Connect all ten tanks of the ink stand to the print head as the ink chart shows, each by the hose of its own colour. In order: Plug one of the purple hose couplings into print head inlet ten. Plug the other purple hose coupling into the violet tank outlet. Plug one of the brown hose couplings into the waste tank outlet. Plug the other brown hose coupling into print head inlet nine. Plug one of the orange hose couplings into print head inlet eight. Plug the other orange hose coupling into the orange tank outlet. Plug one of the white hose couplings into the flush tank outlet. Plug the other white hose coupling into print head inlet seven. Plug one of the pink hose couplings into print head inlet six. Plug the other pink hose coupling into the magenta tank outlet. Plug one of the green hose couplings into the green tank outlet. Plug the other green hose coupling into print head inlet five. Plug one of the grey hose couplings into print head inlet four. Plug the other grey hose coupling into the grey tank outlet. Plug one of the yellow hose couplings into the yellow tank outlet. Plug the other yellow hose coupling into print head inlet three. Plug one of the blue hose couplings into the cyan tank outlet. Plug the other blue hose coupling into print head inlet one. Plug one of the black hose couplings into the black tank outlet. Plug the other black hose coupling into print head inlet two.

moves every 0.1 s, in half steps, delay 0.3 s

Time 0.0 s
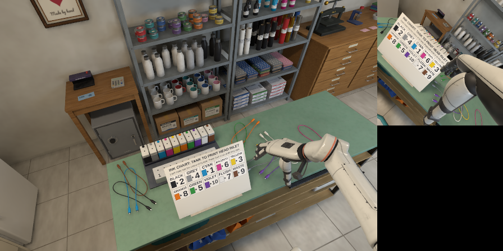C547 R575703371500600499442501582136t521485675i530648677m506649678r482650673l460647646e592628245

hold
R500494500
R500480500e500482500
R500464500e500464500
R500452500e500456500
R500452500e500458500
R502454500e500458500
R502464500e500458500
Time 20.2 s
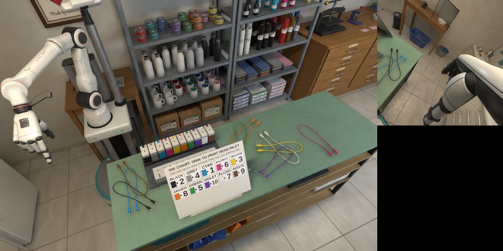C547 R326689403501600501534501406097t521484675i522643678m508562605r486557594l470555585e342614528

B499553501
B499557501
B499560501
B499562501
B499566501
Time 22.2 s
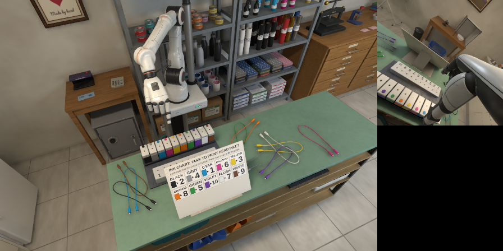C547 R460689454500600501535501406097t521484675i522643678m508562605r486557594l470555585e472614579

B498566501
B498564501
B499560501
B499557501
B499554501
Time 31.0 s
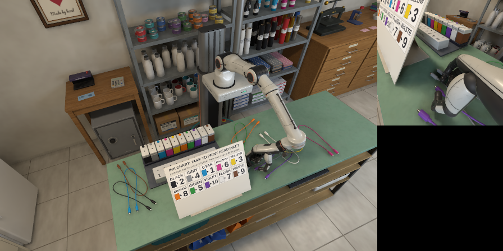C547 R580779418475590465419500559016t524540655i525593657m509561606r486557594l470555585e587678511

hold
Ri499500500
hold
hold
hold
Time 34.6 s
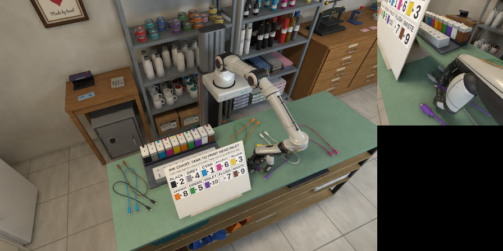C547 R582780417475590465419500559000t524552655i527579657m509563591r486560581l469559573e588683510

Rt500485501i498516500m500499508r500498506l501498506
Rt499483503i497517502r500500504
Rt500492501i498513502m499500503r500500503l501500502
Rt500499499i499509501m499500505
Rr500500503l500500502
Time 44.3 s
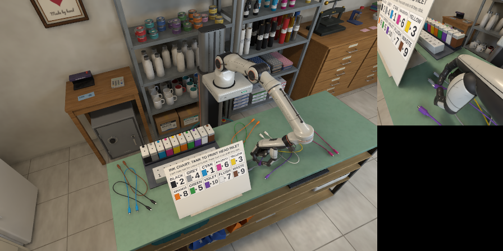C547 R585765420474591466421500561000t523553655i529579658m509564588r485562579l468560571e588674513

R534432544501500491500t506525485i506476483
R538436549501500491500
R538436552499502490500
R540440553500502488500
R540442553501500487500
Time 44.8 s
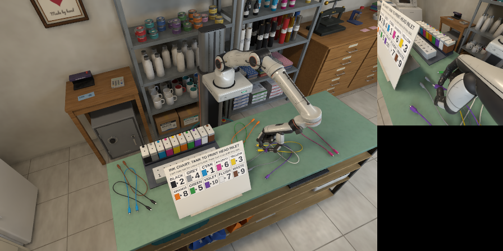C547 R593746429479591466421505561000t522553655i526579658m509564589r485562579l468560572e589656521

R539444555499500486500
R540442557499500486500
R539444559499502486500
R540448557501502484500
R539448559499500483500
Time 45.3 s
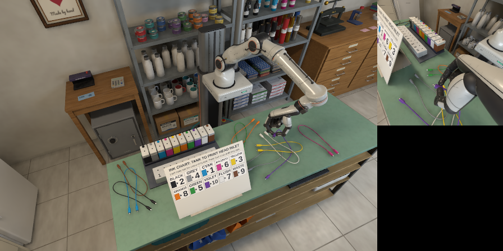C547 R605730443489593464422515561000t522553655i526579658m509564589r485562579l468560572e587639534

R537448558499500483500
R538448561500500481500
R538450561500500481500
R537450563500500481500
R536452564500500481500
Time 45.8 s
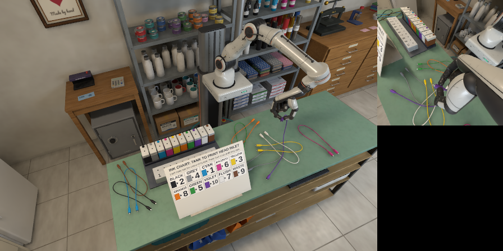C547 R617716458502592462425527561000t522552655i526579658m509564589r485562579l468560572e583627548

R536454564499500483500
R536454564499500483500
R536454564500500481500
R536452564500500481500
R534450563500498481500
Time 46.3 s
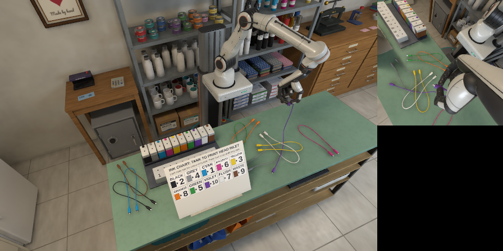C547 R628703475518590459431541560000t522552655i526579658m509564589r485562579l468560572e576618562

R533448560500498481500
R530444558500500481500
R530438554500500481500
R526434549499500483500
R524430545499498483500
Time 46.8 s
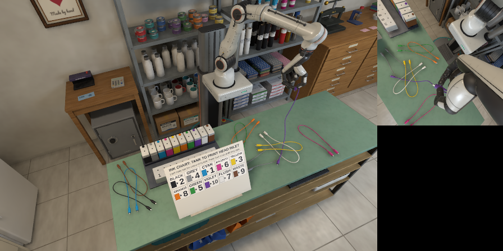C547 R639690492532585458439553559000t522552655i526579658m509564589r485562579l468560572e568613574

R520428540499498483500t505523487i505477485
R518424535499500483500t505526485i505475483
R517420529499500483500t505524487i505477485
R511418523499498486500t505524486i505476484
R509416520499498486500t505525485i504475483
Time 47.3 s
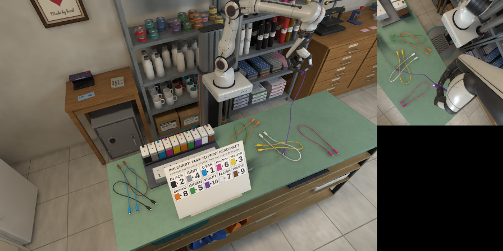C547 R648672505545578456448563558000t522552655i526579658m509564589r485562579l468560572e560610583

R507414516498500487500i505475483
R504416512498500487500
R503418507498500487500
R500424504497500489500
R500432504498500492500
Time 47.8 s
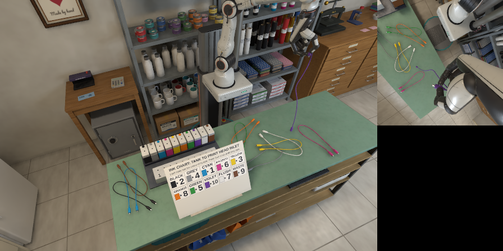C547 R652649511555570456457570557000t523553655i527579658m509564589r485562579l468560572e557610586

R501442503499500494500
R502454501499500494500
R502464501
R499478502t505524486i505477484
Rt505520489i504480487m500500499l501500500
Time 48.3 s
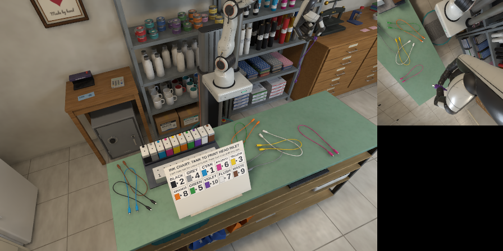C547 R653629513561565455463574556000t522552655i526579658m509564589r485562579l468560572e559610584

Ri504481488
Rt504515492i503485491m500501498r500500499l500500499
Rt504513493i503487492m500500499
Rl501500500
R497498498m500500501
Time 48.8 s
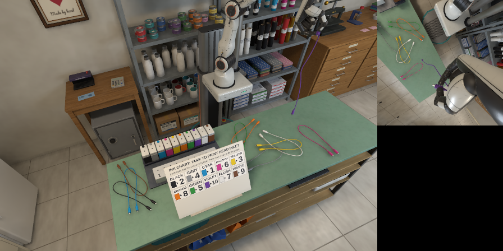C547 R654624513562564455464575556000t522552655i526579658m509564588r485562579l469560572e560611583

R495498497
hold
hold
hold
hold
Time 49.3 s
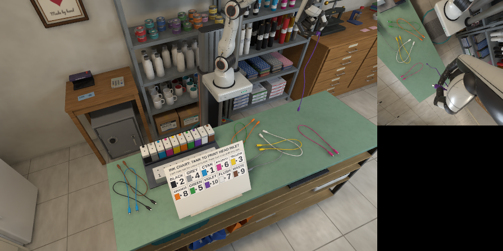C547 R654624513562564455464575556000t523552655i527579658m509565588r485562578l469560571e560611582

hold
hold
hold
hold
hold
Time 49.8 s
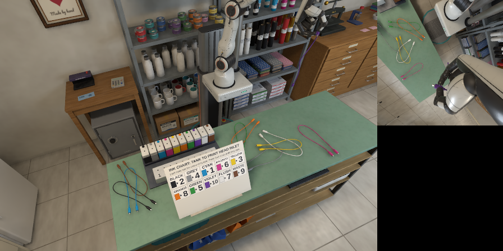C547 R654624513562564455464575556000t523552655i527579658m509565588r485562579l469560571e560611582

hold
hold
hold
hold
hold
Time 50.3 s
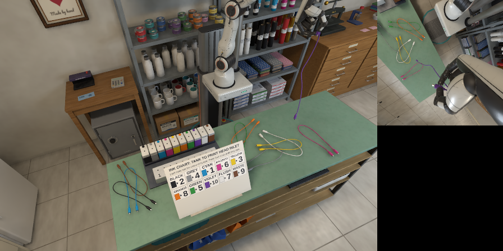C547 R654624513562564455464575556000t523552655i527579658m509565588r485562579l469560571e560611582

hold
hold
hold
hold
hold
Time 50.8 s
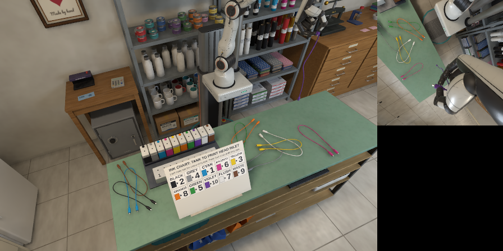C547 R654624513562564455464575556000t523552655i527579658m509565588r485562579l469560571e560611582

hold
hold
hold
hold
hold
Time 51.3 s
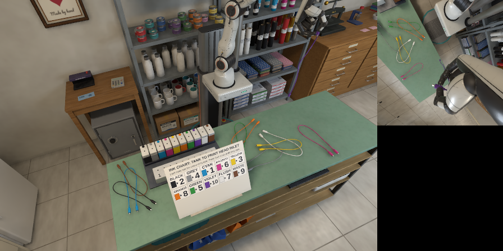C547 R654624513562564455464575556000t523552655i527579658m509565588r485562579l469560571e560611582

hold
hold
hold
hold
hold
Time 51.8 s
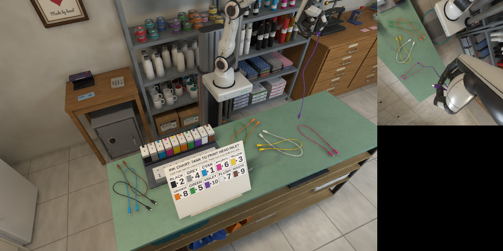C547 R654624513562564455464575556000t523552655i527579658m509565588r485562579l469560571e560611582

hold
hold
hold
hold
hold
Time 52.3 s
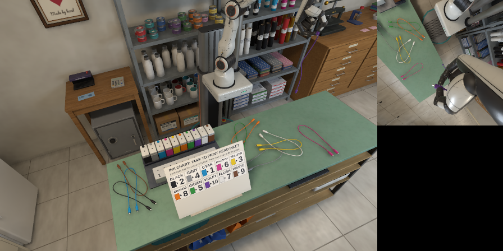C547 R654624513562564455464575556000t523552655i527579658m509565588r485562579l469560571e560611582

hold
hold
hold
hold
hold
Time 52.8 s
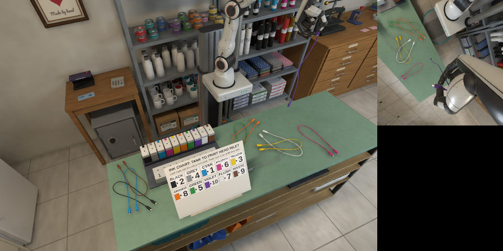C547 R654624513562564455464575556000t523552655i527579658m509565588r485562579l469560571e560611582

hold
hold
hold
hold
hold
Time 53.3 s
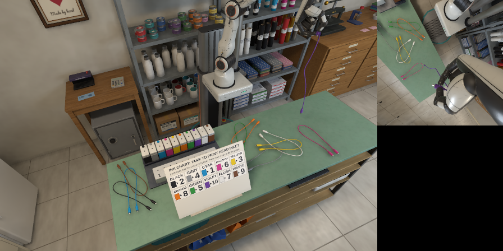C547 R654624513562564455464575556000t523552655i527579658m509565588r485562579l469560571e560611582

hold
hold
hold
hold
hold
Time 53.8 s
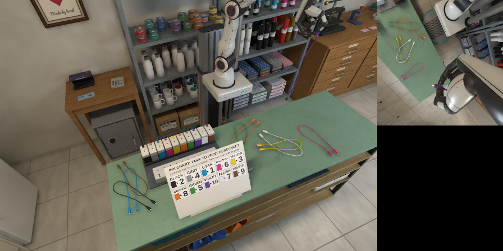C547 R654624513562564455464575556000t523552655i527579658m509565588r485562579l469560571e560611582

hold
hold
hold
hold
hold
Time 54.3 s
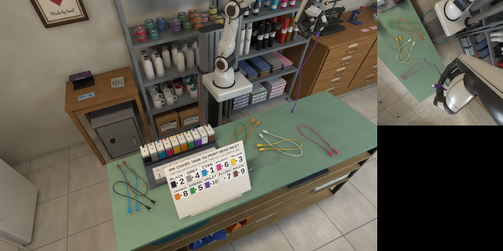C547 R654624513562564455464575556000t523552655i527579658m509565588r485562579l469560571e560611582

B500497500
B500489500
B500478500
B500467500
Ri501488493r500500501 B500457500
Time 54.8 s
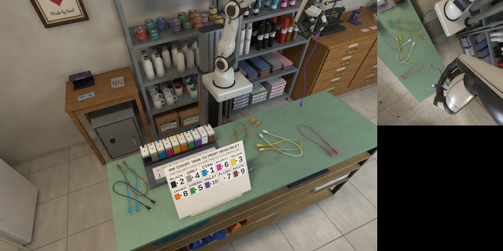C547 R654624513562564455464575556000t523552655i527579658m509565588r485562579l469560571e560611582

B500449501
B500443501
B501437500
B501434500
B500433501
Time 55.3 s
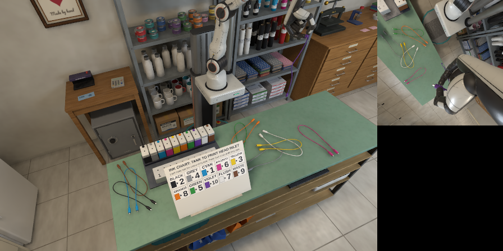C547 R635624506562564454464575556000t523552655i526579658m509565588r486561579l469560572e542611576

B500435501
B500437500
B500442500
B500447500
B500456501
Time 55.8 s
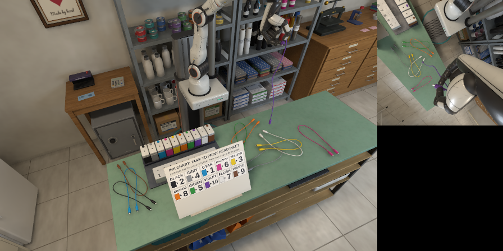C547 R603624493562564455464575556000t523552655i526579658m509565588r486562579l469560572e510611563

B500466501
B500477500
B500488500
hold
hold
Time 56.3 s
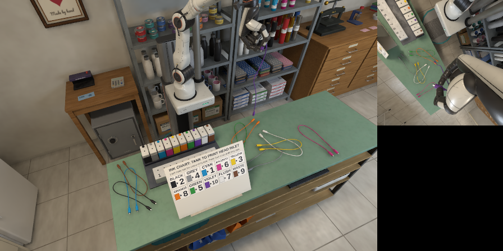C547 R578624484563564455464575556000t523552655i526579658m509565588r486562579l469560572e485611553

hold
hold
hold
hold
hold
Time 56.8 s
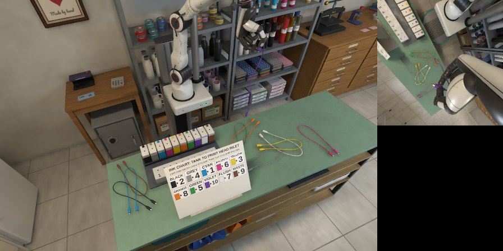C547 R576624483562564455463575556000t523552655i526579658m509565588r486562579l469560572e482611552

hold
hold
hold
hold
hold
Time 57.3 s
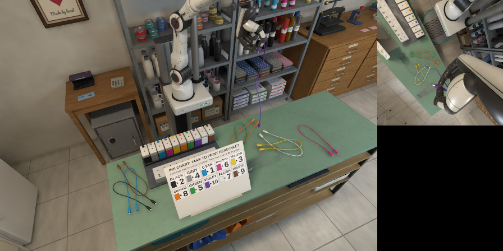C547 R576624483562564455464575556000t523552655i526579658m509565588r486562579l469560572e482611552

R498500499
R501502491501500498500
R504504482503502495500
R509508470507502493500
R512510462508504491500t503515493i503487493
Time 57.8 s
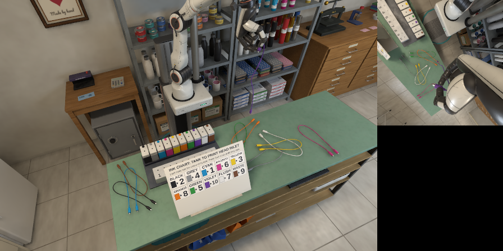C547 R576624483562564455464575556000t523552655i526579658m509565588r486562579l469560572e482611552

R515514453511506486500t503517491i503484491m500499501l500500501
R519516446516506482500t504519489i504482489
R524520435519508477500t504522488i504480488
R527524427524510470500t504524486i505478486
R530528418529512464500t504526485i505476484l501500500
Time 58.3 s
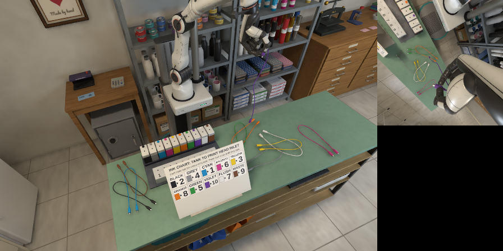C547 R580627475565563457471573562000t523552655i526579658m509564588r486562579l469560572e486612547

R532528411533514459500
R532530407534516457500
R532530407533516455500r500500499
R530528415530514460500
R528524425524512465500
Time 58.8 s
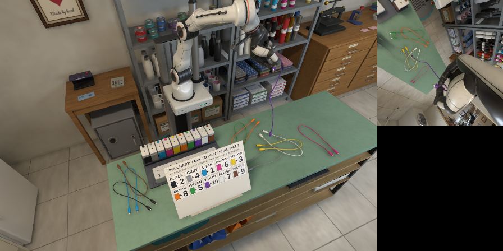C547 R589634455576554465496558581000t523552655i526579658m509564589r486562580l468560572e492616532

R526520436519512469500
R522518446515510476500
R517514454510506480500
R515512460507506485500
R512508470505504489500
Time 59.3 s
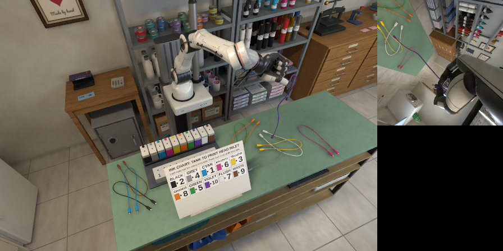C547 R599641433587539468521530593000t523553655i527579658m509564589r486561579l468560572e495625514

R507504481503502492500
R501502491500502496500
R498498499t504524486i504477485
Rt503520489i503481488m500501498r500501498l500500499
Rt503516491i502485491m500501497l500501498
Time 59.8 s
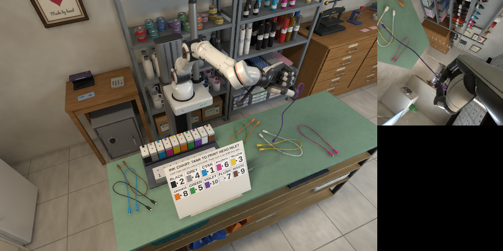C547 R603644423589532468527520594000t523553655i527579658m509564589r486561579l468560572e497632506

Rt502513493i501488493m500501498l500500499
Ri502488493
R498496503m500500501r500500501l501499501
hold
hold
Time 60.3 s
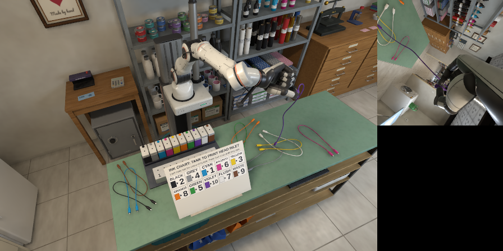C547 R604644422589531467528520594000t523552655i526579658m509565587r486562578l468560570e497632506

hold
hold
hold
Rm500499501r499499500l501500501
hold
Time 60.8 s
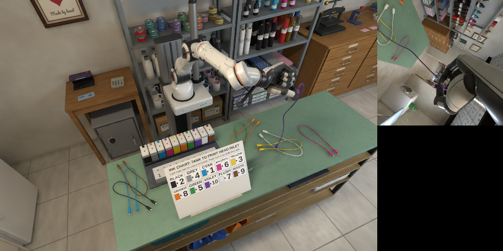C547 R604644422589531467528520594000t523552655i527579658m509565588r486562579l468559571e497631506

hold
hold
hold
hold
hold
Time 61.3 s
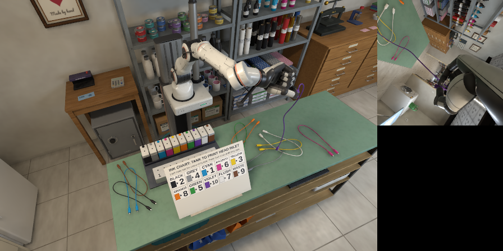C547 R604644422589531467528520594000t523552655i527579658m509564588r485561579l469559572e497631506

hold
hold
hold
hold
hold
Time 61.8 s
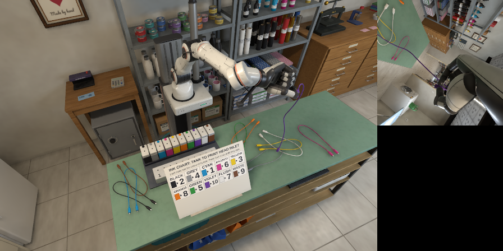C547 R604644422589531467528520594000t523552655i527579658m509564588r485561579l469559572e497631506

hold
hold
hold
hold
hold
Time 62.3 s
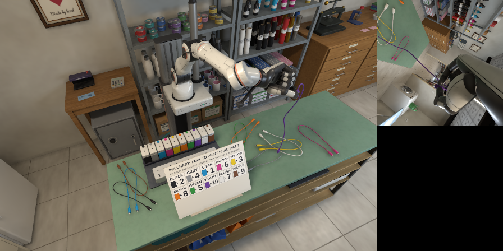C547 R604644422589531467528520594000t523552655i527579658m509564588r485561579l469559572e497631506

hold
hold
hold
hold
hold
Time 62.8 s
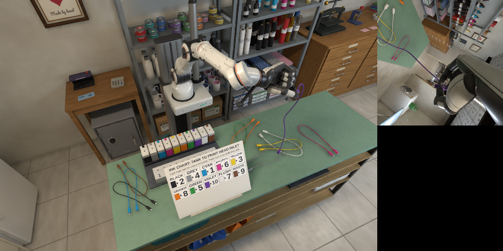C547 R604644422589531467528520594000t523552655i527579658m509564588r485561579l469559572e497631506

hold
hold
hold
hold
hold
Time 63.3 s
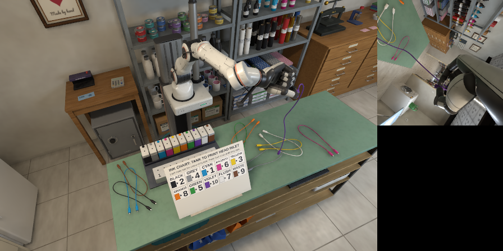C547 R604644422589531467528520594000t523552655i527579658m509564588r485561579l469559572e497631506

hold
hold
hold
hold
R499498494
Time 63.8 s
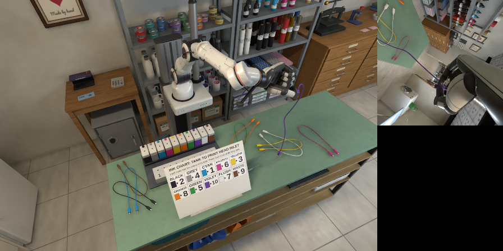C547 R604644422589531467528520594000t523552655i527579658m509564588r485561579l469559572e497631506

R499500487
R499504483
R499504483
R498506485
R496508483
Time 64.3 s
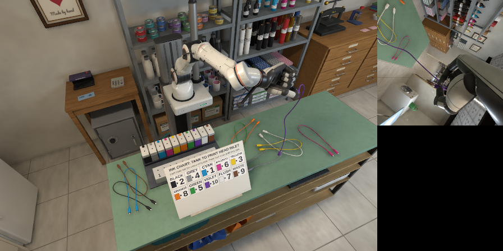C547 R604644421589531467528520594000t523552655i527579658m509564588r485561579l469559572e498633504

R496512483
R499514483
R499516483
R498518485
R498520485
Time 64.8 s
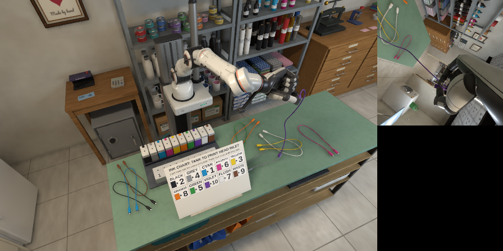C547 R604647416589531467528520594000t523552655i527579658m509564588r485561579l469559572e499638499

R499522483
R499526483
R495528485
R476526501500500500500
R453524518502500501500
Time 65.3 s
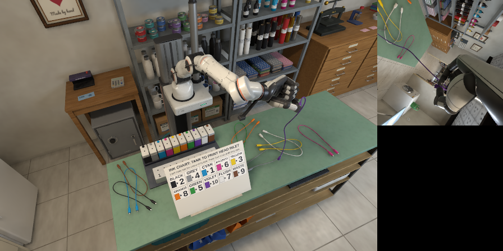C547 R604653411589531467528520594000t523552655i527579658m509564588r485561579l469559572e500644494

R433522531503498502500t503514492i502486492
R422528534504496505500t503517491i502484491
R414538536505494508500t504519490i503482489
R407548539507492511500t504522488i504480487
R407558539509492513500t505524487i505478486
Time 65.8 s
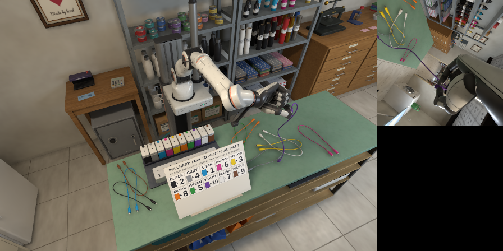C547 R596660412589531467528519594000t523552655i527579658m509564589r485561579l469559572e495637499

R408564537510490511500t505526485i505476484
R411568536511490512500
R412570535510490514500
R415572534510490514500
R415570534510490514500
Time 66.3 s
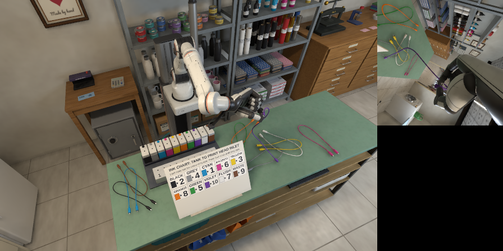C547 R572675422589538473522516596000t523553655i526579658m509564589r485561579l469559572e486627508

R415572534510490514500
R415572534510490514500
R416576532510490514500
R419576532509490513500
R422582531509490513500
